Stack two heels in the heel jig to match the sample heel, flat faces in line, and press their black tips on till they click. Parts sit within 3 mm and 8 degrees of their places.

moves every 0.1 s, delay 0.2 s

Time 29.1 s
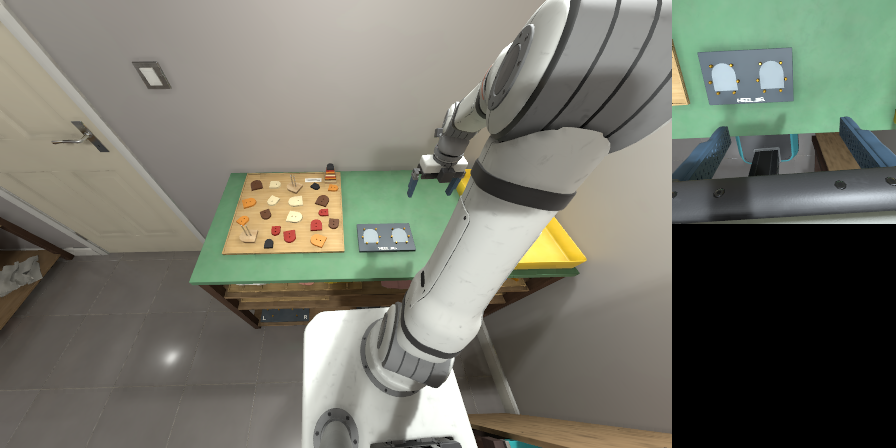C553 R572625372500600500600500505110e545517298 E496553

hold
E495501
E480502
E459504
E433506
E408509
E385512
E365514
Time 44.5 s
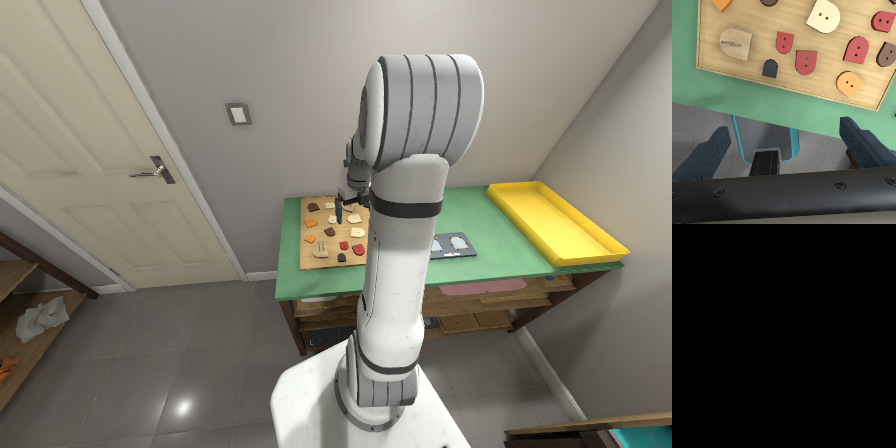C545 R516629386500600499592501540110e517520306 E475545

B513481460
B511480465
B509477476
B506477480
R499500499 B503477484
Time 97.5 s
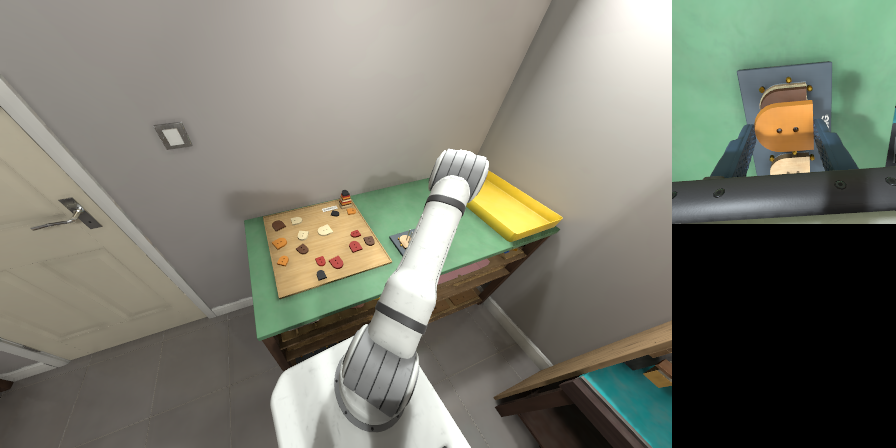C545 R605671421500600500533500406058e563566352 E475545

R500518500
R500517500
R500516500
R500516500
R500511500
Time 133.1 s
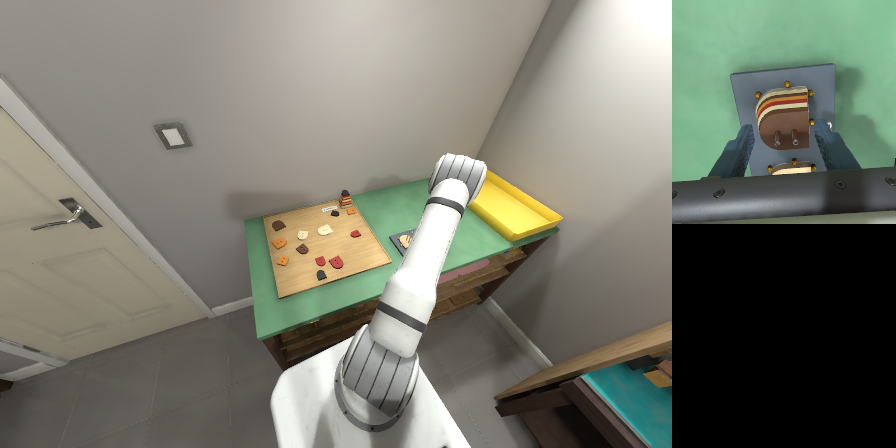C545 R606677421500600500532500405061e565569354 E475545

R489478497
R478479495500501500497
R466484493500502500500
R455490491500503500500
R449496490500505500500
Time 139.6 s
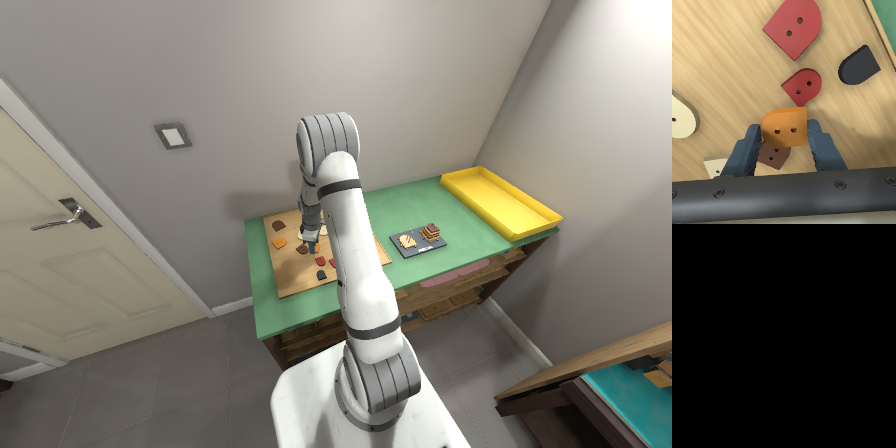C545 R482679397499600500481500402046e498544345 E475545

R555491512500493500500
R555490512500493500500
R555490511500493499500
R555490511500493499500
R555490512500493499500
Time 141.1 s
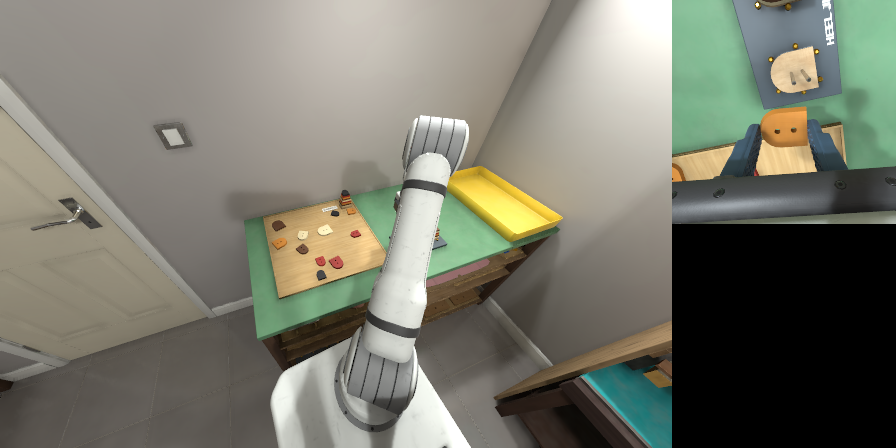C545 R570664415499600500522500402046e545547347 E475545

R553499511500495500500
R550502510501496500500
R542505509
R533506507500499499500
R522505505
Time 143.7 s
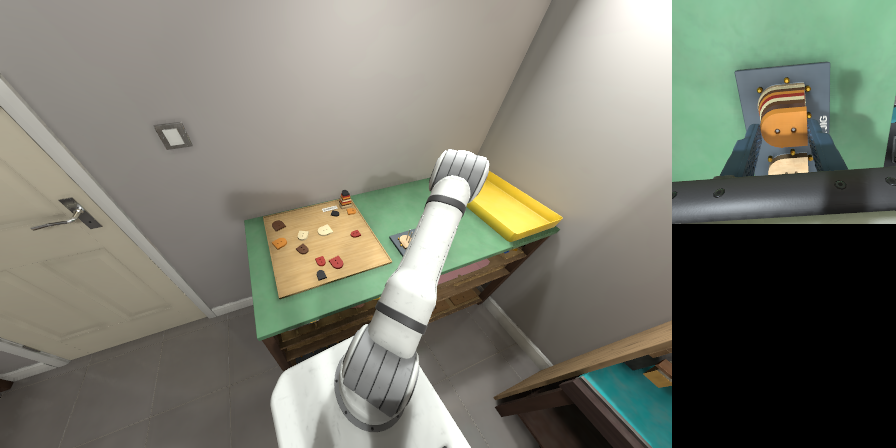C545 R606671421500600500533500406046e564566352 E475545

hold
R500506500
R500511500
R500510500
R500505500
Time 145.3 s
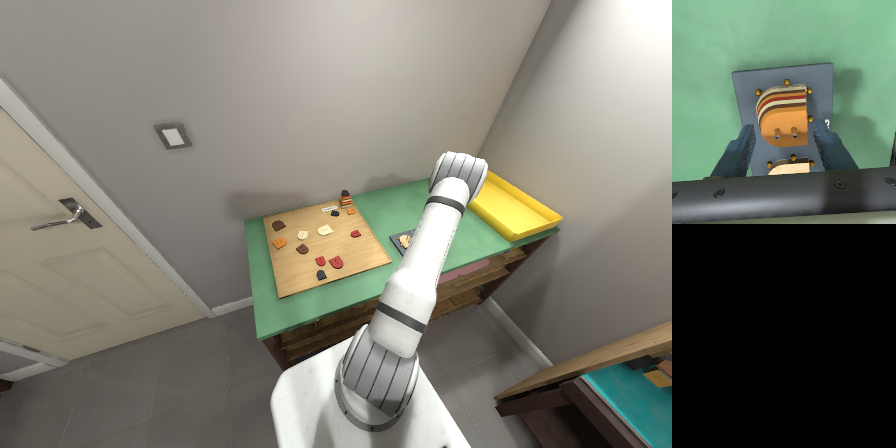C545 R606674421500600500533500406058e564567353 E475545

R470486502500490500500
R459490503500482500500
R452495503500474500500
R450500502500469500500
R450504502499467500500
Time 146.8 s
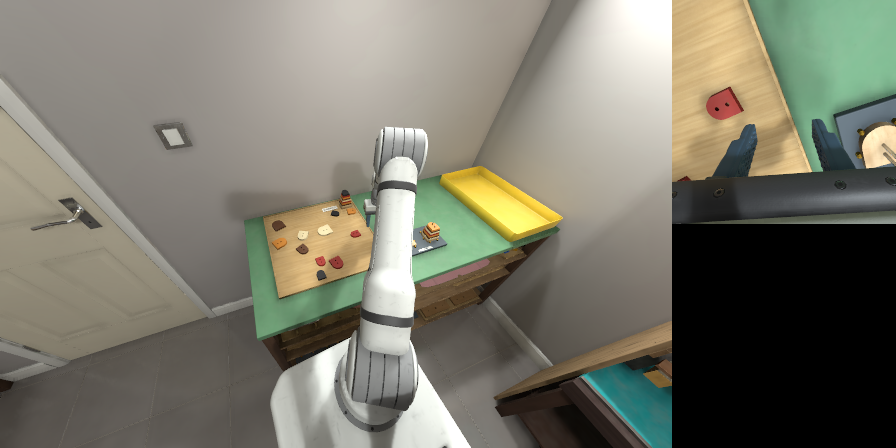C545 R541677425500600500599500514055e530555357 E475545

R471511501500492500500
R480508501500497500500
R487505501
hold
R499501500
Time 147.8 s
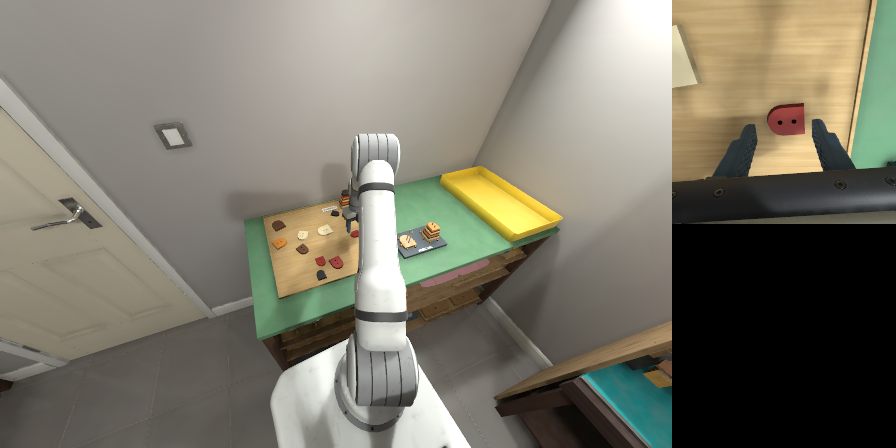C545 R522685426500600500591500540055e520560361 E475545

R502515498
R501510499
R500506500
R500502500
hold
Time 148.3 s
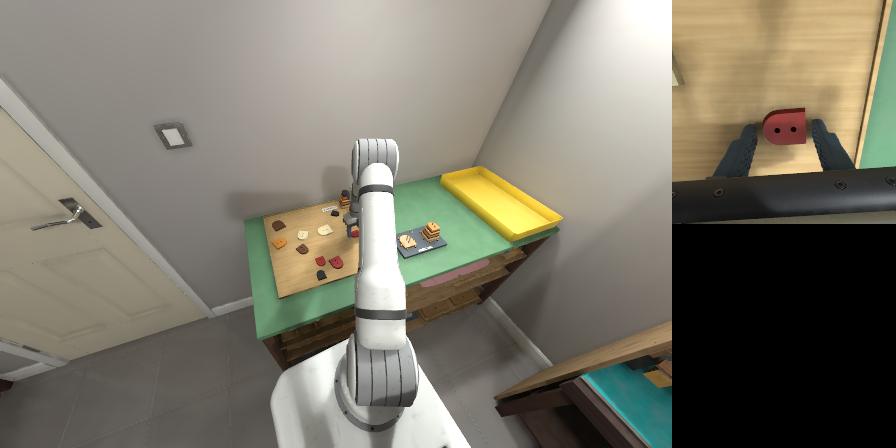C545 R523692426500600500591500540055e521564363 E475545

R500499500500500500483
hold
hold
hold
hold
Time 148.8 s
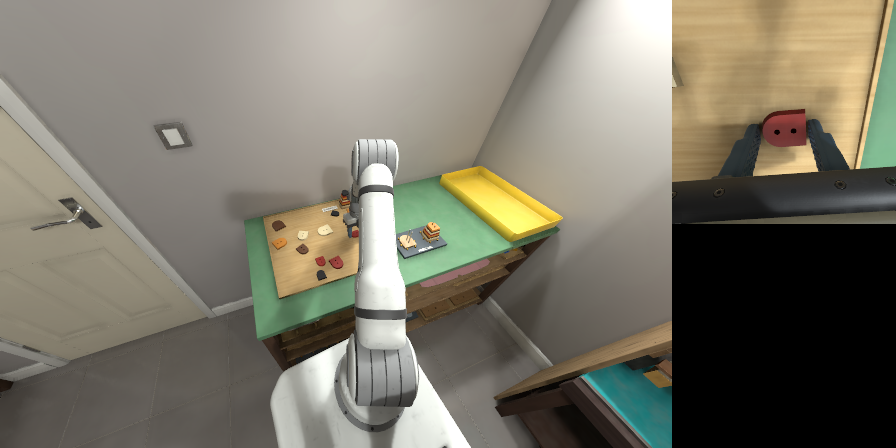C545 R523692426500600500591500540044e521564364 E475545

hold
hold
R500500499500500500490
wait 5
R500493500
R502486500
R508482500500501501500
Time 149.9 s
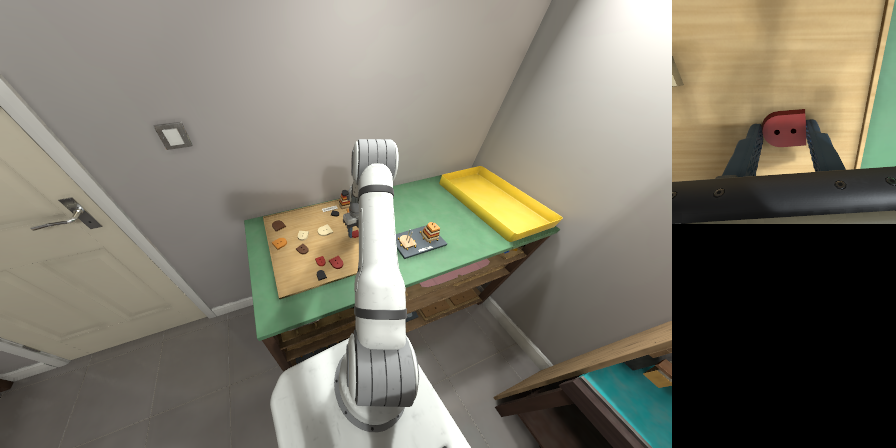C545 R523692426500600500591500540043e521564364 E475545

R517481499500502501500
R531481499500509500500
R542482499500517500500
R549482499500525500500
R550483499500531500500
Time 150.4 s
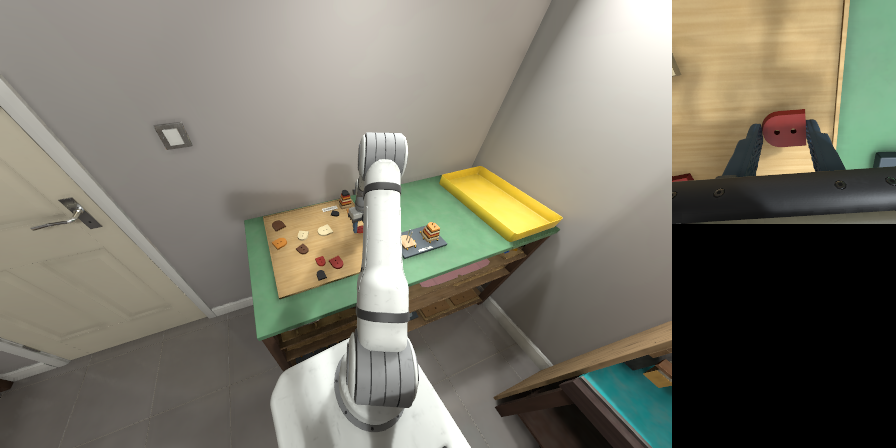C545 R531683425500600500594500535043e525559360 E475545

R550483498500534499500
R551483498500534499500
R551484499500533500500
R551484499500533500500
R551484499500534500500
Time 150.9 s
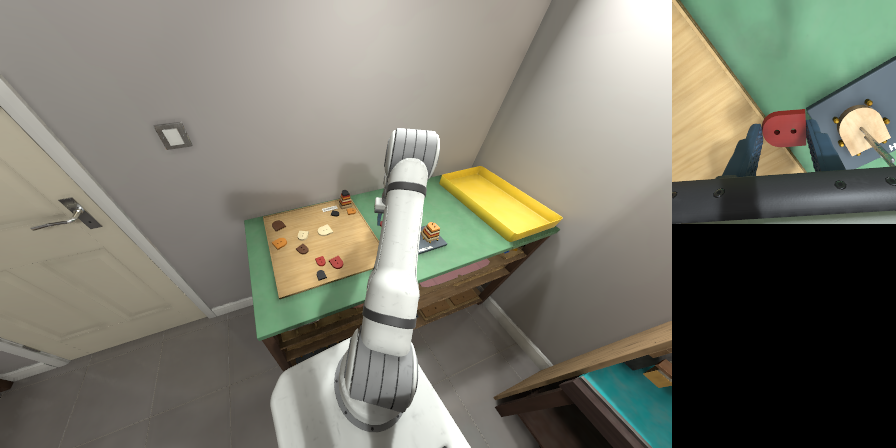C545 R557674424500600500598500480043e539555355 E475545

R551483498500534500500
R551485498500534500500
R551486499500533499500
R549491499500529499500
R545496499500524500500
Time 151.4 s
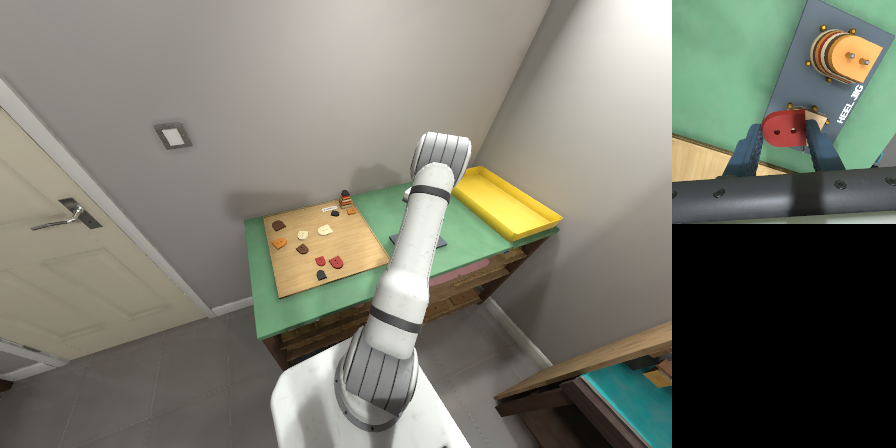C545 R585665423499600500567501426043e552557352 E475545

R538502499500516500500
R531506499500509500500
R521506499
R513505499
R506502500
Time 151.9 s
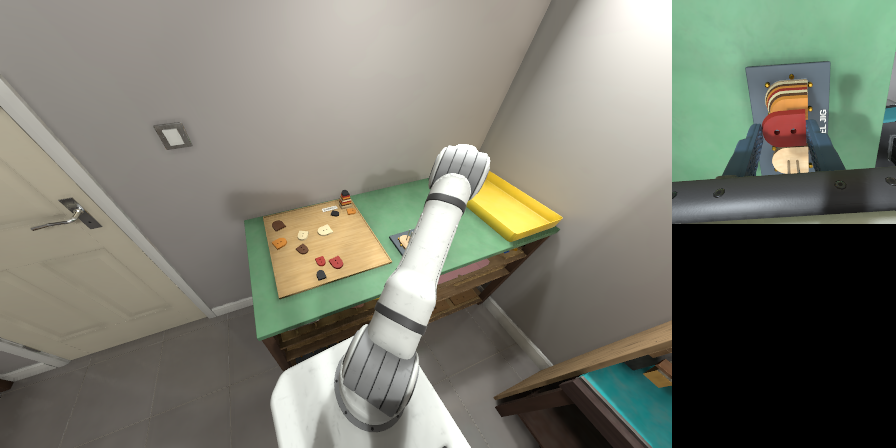C545 R607664422500600500534500406043e563564352 E475545

hold
hold
hold
R497500499
R494501498
R492501497
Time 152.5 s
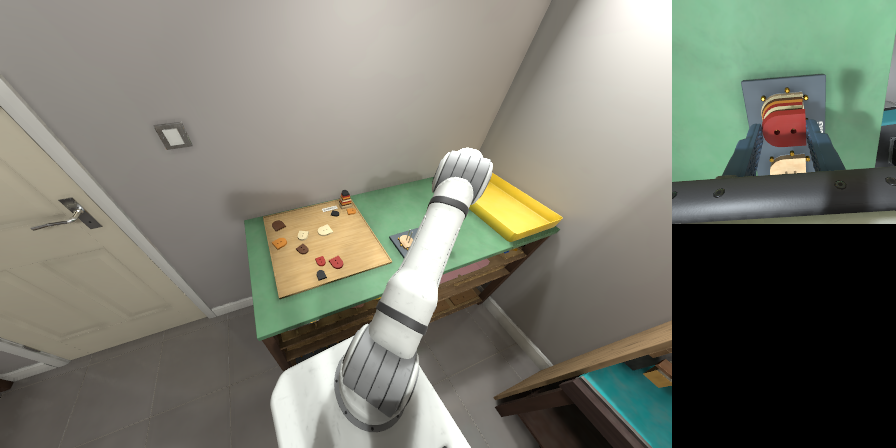C545 R610665422500600500534500406043e565566352 E475545

R491502497
R493504498
R495506499
R498506499
R499506499
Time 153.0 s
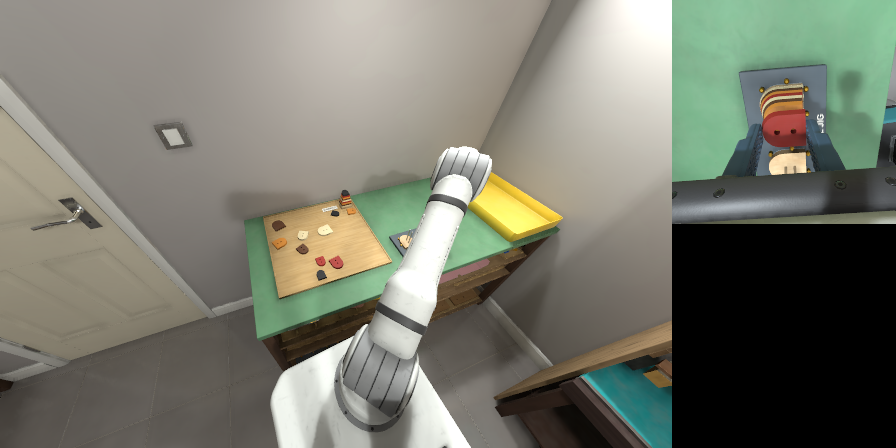C545 R607667421500600500534500406043e564564351 E475545

R500506499
R500505500
R500505500
R500505500
hold
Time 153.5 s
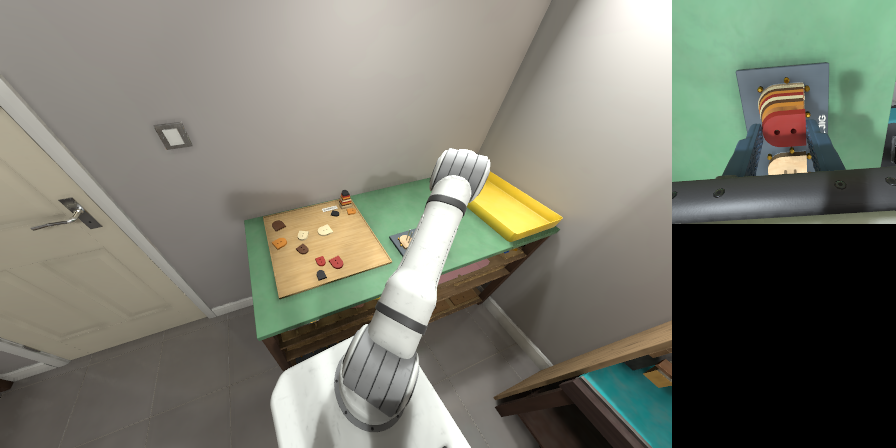C545 R606670421500600500534500406043e564565352 E475545

hold
hold
hold
hold
R500502500
R500504500
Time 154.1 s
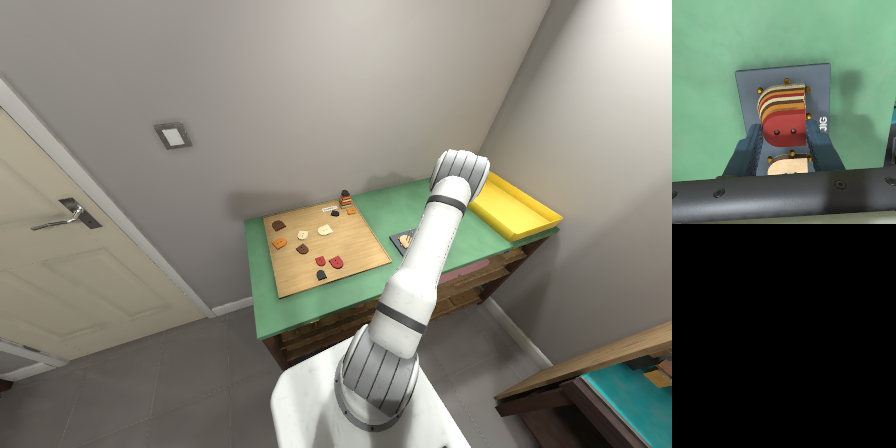C545 R606671421500600500534500406043e564566352 E475545

R500504500
R500503500
hold
hold
R500500500
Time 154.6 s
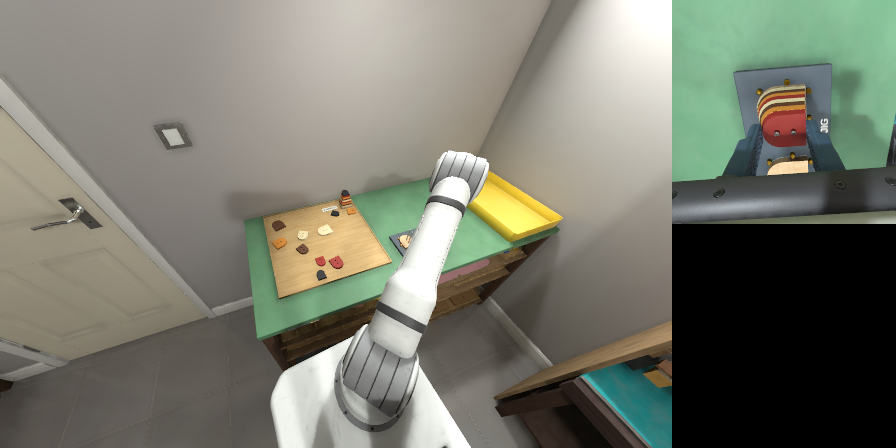C545 R606673421500600500534500406043e564567353 E475545

hold
R500500500500500500512
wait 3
R500499500
R500494500
R499488500
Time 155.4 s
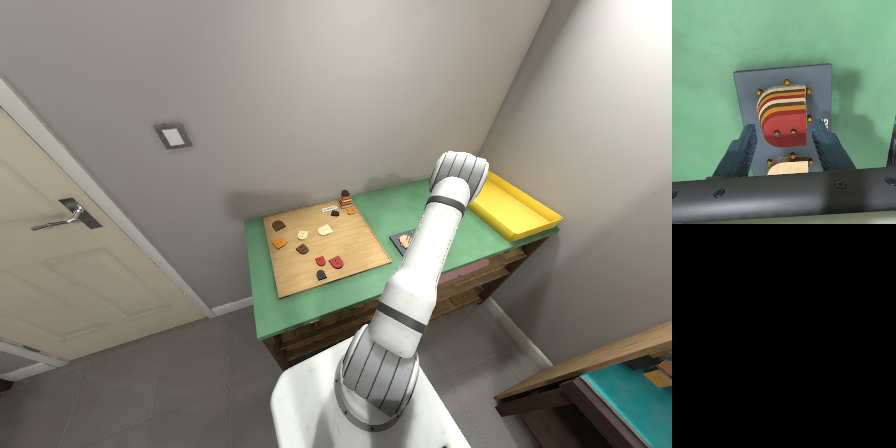C545 R606673421500600500534500406055e564567353 E475545

R493486500
R484488501500499500521
R471491502500496500500
R460495503500493500500
R452498504500486500500
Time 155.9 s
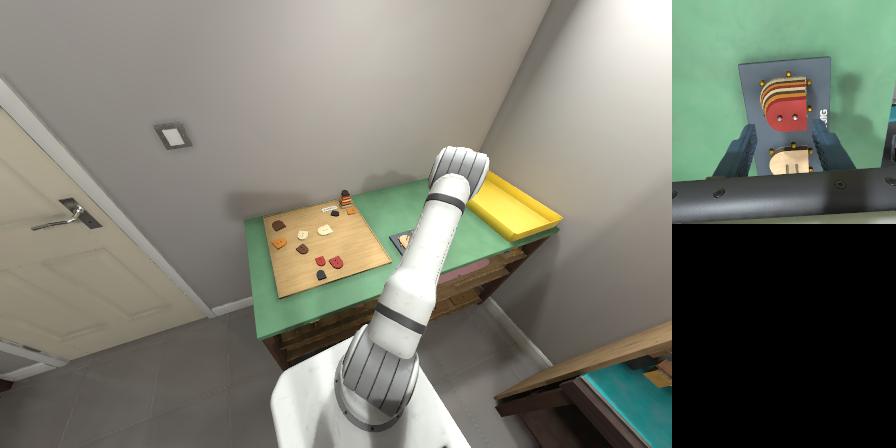C545 R603668421500600500534500406055e562563352 E475545

R449500504500480500500
R448500504500476500500
R447500504500474500500
R447500504500474500500
R447500503500474500500
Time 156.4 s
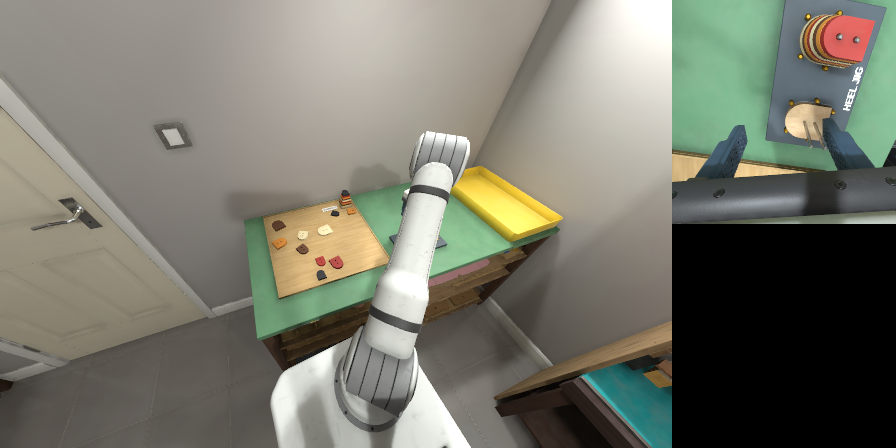C545 R578667423500600500560500420076e549556352 E475545

R447501503500474500500
R447503504499474501500
R448504504499474501500
R448505504500474500500
R448507504500474500500
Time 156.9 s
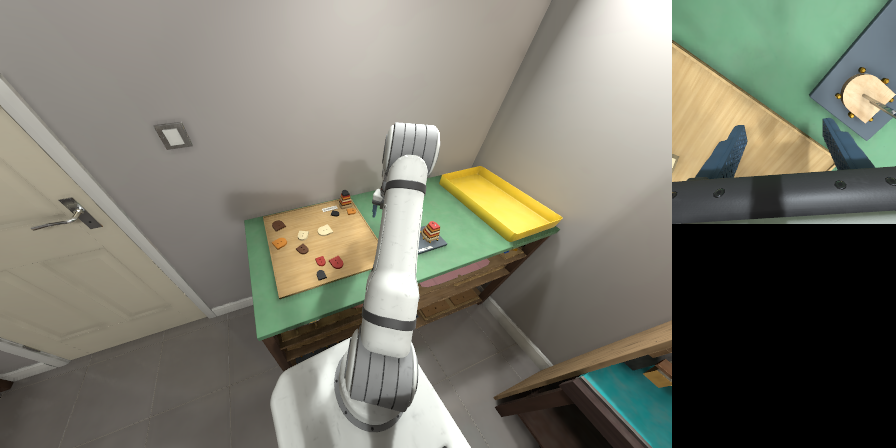C545 R550667426500600500591500458076e534552354 E475545

R448509504500474500500
R449512504500474501500
R449514503500474501500
R450515503500474500500
R451516504500475500500
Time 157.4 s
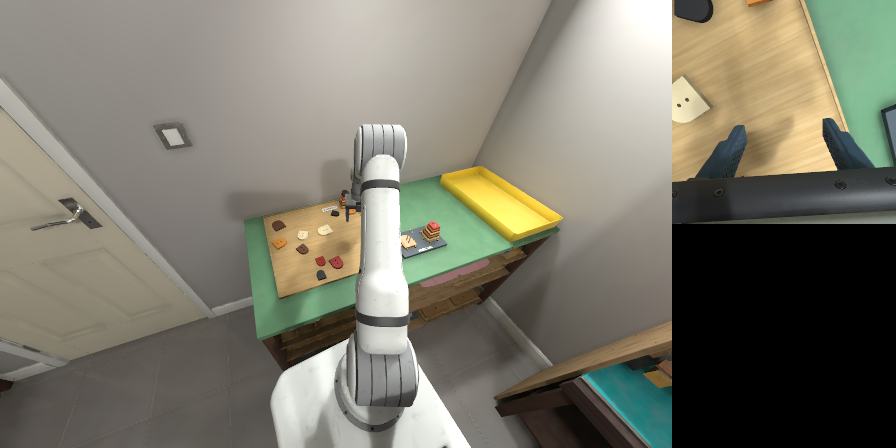C545 R522672428500600500600500505076e520554357 E475545

R453516504500480501500
R458516503500486501500
R465513502501492500500
R473511502501496500500
R481507501
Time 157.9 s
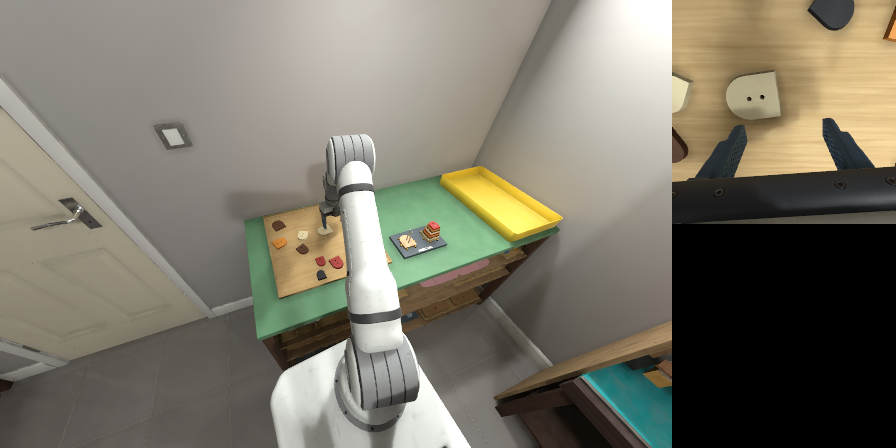C545 R496681430500600499590500544076e506561361 E475545

R489505501
R494502500
hold
hold
hold
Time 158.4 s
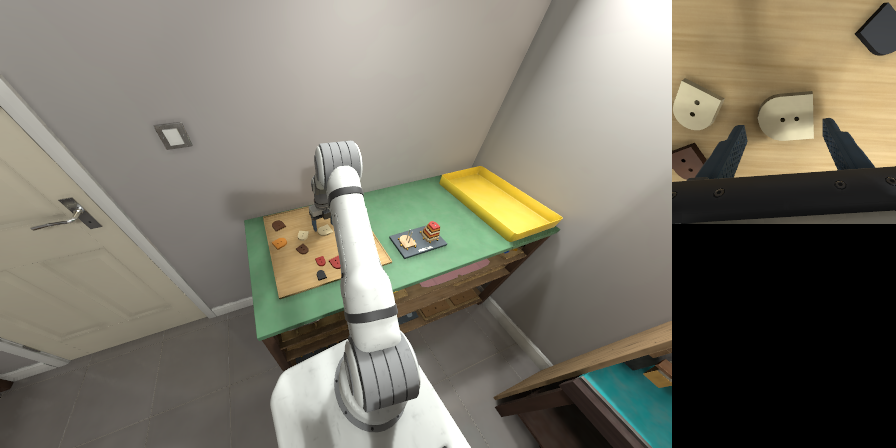C545 R487684431500600500588500547076e501565362 E475545

hold
R502506500
R503512500
R502515500
R501514500
R500510500
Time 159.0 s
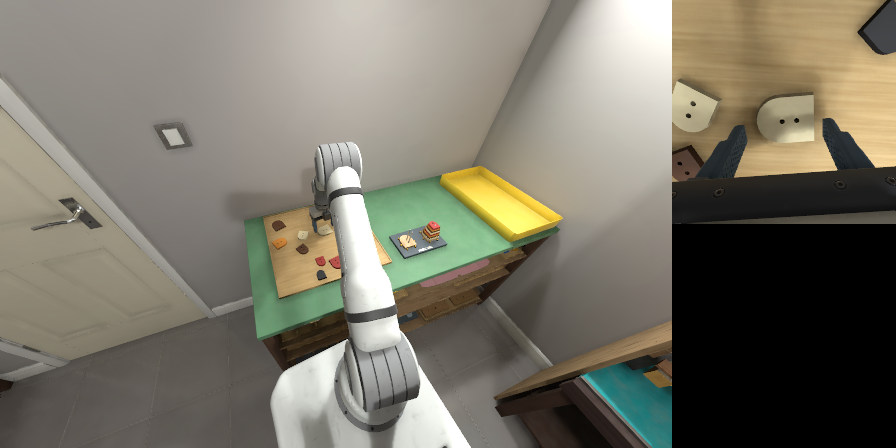C545 R487687431500600500588500547076e501566363 E475545

R500505500
R500502500
hold
R500500500500500500483
hold
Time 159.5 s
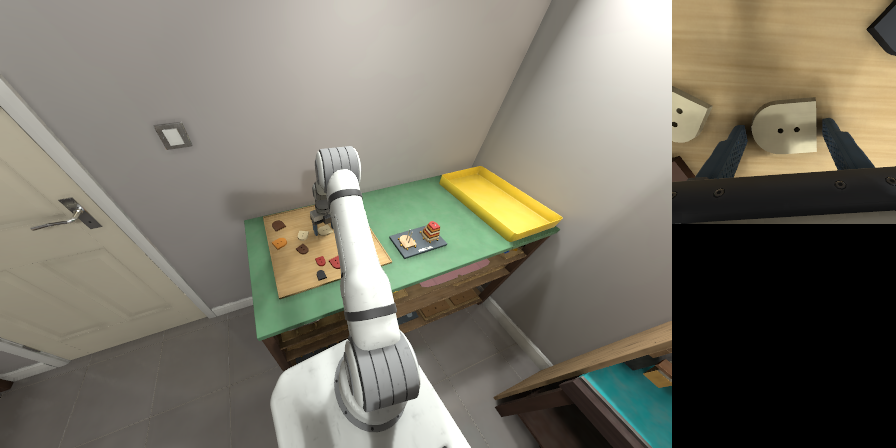C545 R488692431500600500588500547076e501569365 E475545

hold
hold
R500500500500500500492
hold
hold
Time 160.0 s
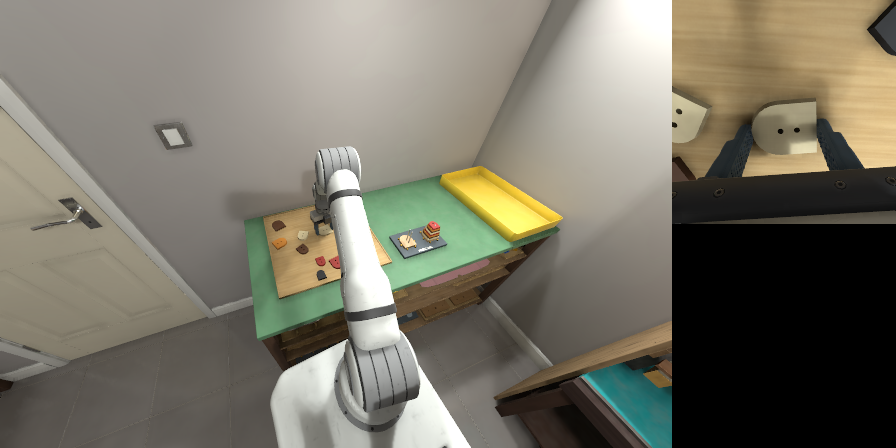C545 R488692431500600500588500547064e501569365 E475545

hold
R500493500
R502486499
R507482498
R515483497500502500500
R529484496499506500500
R541485494499512500500
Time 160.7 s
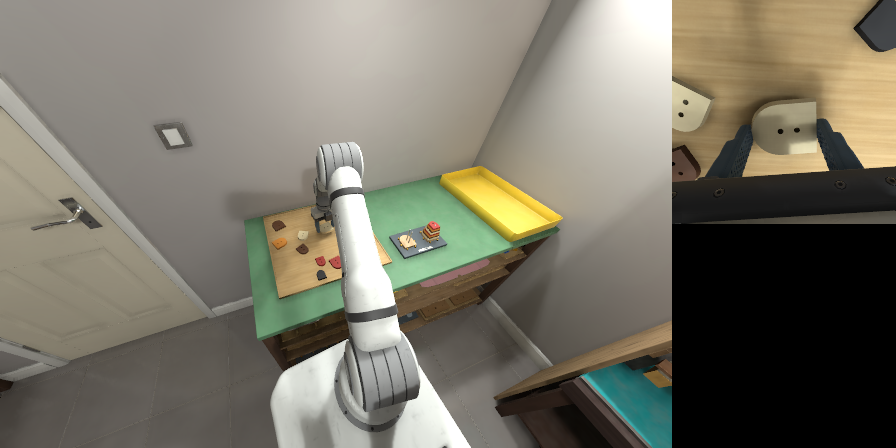C545 R490686431500600500588500547064e502566363 E475545

R548486492500521500500
R551486492500528500500
R552487492500531500500
R552487492500532500500
R552487492500532500500
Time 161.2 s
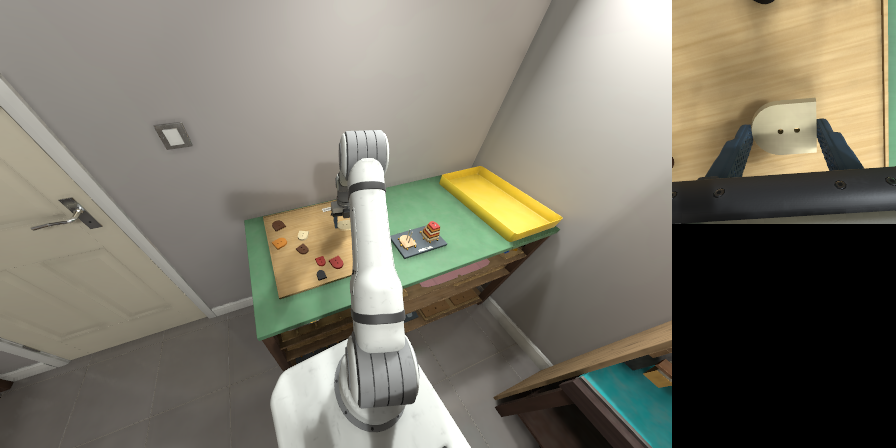C545 R513678427500600500599500513064e514557359 E475545

R552487492499532499500
R552487491499531499500
R552487492500531500500
R552487492500532500500
R552487492500532500500
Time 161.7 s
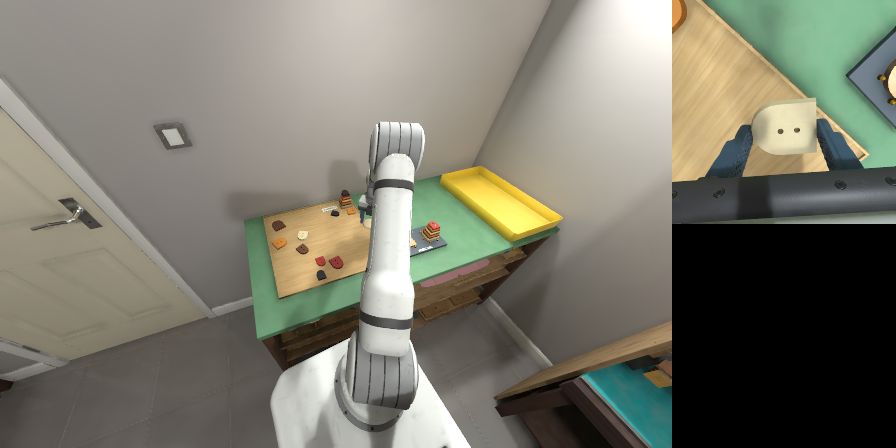C545 R541672422500600500589500455064e529552354 E475545

R552487492500531499500
R552487492500531499500
R549490492500527500500
R545493493500521500500
R538498494500513500500
